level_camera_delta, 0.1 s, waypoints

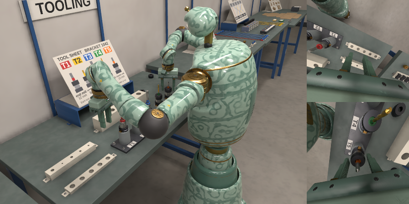R 63 636 1320, 0 100 0, -100 0 10, 52. L -208 537 824, 0 100 0, -42 0 -91, 30. Base. Camera 1602, -2 48 88, 100 4 0

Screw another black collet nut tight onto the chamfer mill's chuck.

R500500500500403500500 L500499500501500500500 B500500500
